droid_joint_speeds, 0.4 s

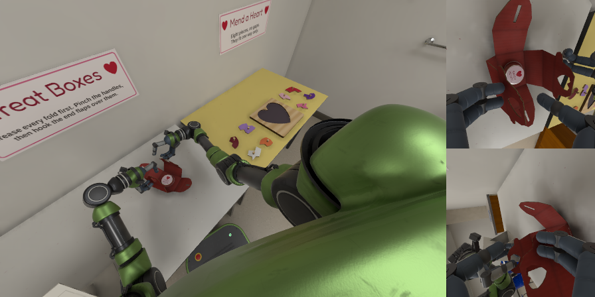R joints -4 32 52 104 -98 86, 607 48 918, -17 89 -43, 8 -42 -90, 46, tips 0 -32 130, 12 30 130, -12 31 131. L joints 4 0 118 61 -83 124, 513 98 903, 20 -42 -88, 38 -80 47, 47, tips 0 32 130, 12 -31 131, -12 -32 131. Torso joints 575. Base. Camera 96 -36 1570, 49 -29 -82, -51 -86 0

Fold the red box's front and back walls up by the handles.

[0.00, -0.02, 0.03, 0.00, 0.04, 0.01, 0.64, 0.000, 0.000, 0.000, 0.000, 0.000, 0.000, 0.000, 0.000, 0.000, -0.16, 0.18, 0.00, -0.14, 0.01, 0.22, 0.13, 0.000, 0.077, 0.033, 0.000, -0.101, 0.033, 0.000, -0.076, 0.032, 0.000, 0.000, 0.000, 0.000]
